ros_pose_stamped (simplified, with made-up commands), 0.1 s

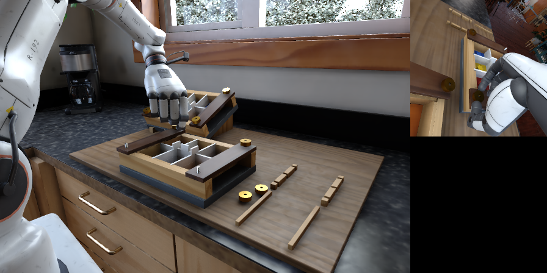R 555 241 87, -1 1 -100, -32 -95 -1, 14, tips 24 41 154, 25 92 157, 9 62 105, -14 57 92, -30 56 84. Base. Camera 76 -392 334, 65 68 -33, 72 -70 -3
pose: {position: {x: 0.5554, y: 0.2408, z: 0.0873}, orientation: {x: -0.986, y: 0.164, z: 0.004, w: 0.003}}
gripper: {position: 0.0143}
thumb: {thumb_x: 0.0240, thumb_y: 0.0414, thumb_z: 0.1543}
index: {index_x: 0.0246, index_y: 0.0920, index_z: 0.1566}
middle: {middle_x: 0.0091, middle_y: 0.0620, middle_z: 0.1048}
ring: {ring_x: -0.0140, ring_y: 0.0566, ring_z: 0.0922}
little: {little_x: -0.0303, little_y: 0.0560, little_z: 0.0836}
base: {forward: 0.0000, left: 0.0000, turn_left: 0.000}

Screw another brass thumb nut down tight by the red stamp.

pose: {position: {x: 0.5557, y: 0.2393, z: 0.0882}, orientation: {x: -0.999, y: -0.038, z: -0.001, w: -0.001}}
gripper: {position: 0.0140}
thumb: {thumb_x: 0.0241, thumb_y: 0.0415, thumb_z: 0.1543}
index: {index_x: 0.0252, index_y: 0.0918, index_z: 0.1564}
middle: {middle_x: 0.0091, middle_y: 0.0618, middle_z: 0.1045}
ring: {ring_x: -0.0140, ring_y: 0.0566, ring_z: 0.0933}
little: {little_x: -0.0302, little_y: 0.0557, little_z: 0.0843}
base: {forward: -0.0001, left: -0.0002, turn_left: 0.000}
